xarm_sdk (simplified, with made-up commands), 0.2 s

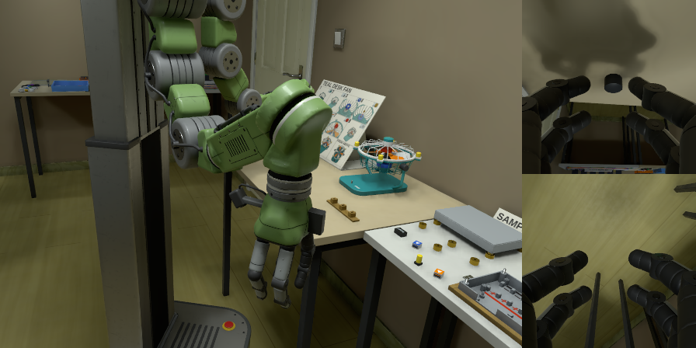R 352 -519 155, 0 0 -100, 34 94 0, 35, tips 19 -26 146, 18 25 147, -18 25 147, -18 -25 146. L 246 637 64, -32 43 -85, -81 -58 1, 33, tips 18 24 147, 18 -24 147, -18 -25 147, -18 25 147. Base. Camera 373 -1008 516, -11 93 -36, 99 14 5
right.set_servo_cartesian([351.9, -518.7, 154.9, 179.8, 0.2, 159.9])
right.set_gripper_position(237)
right.move_thumb(18.9, -25.7, 146.1)
right.move_index(18.4, 25.4, 146.7)
right.move_middle(-18.4, 25.2, 146.5)
right.move_ring(-18.4, -24.9, 146.3)
left.set_servo_cartesian([246.1, 636.6, 63.5, 179.5, 32.3, -54.6])
left.set_gripper_position(221)
left.move_thumb(18.3, 24.3, 146.9)
left.move_index(18.4, -24.5, 146.6)
left.move_middle(-18.4, -24.5, 146.6)
left.move_ring(-18.4, 24.8, 146.5)
base.move(0.0, 0.0, 0.0)

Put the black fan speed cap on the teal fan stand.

right.set_servo_cartesian([352.0, -518.7, 154.8, 179.7, 0.2, 159.9])
right.move_thumb(18.9, -25.9, 146.1)
right.move_index(18.4, 25.8, 146.8)
right.move_middle(-18.4, 25.5, 146.6)
right.move_ring(-18.4, -25.2, 146.4)
left.set_servo_cartesian([231.7, 647.4, 57.2, 179.7, 33.9, -54.2])
left.move_thumb(18.2, 23.5, 146.9)
left.move_index(18.4, -24.3, 146.6)
left.move_middle(-18.4, -24.6, 146.5)
left.move_ring(-18.4, 25.1, 146.5)
base.move(0.2, 0.0, 0.0)
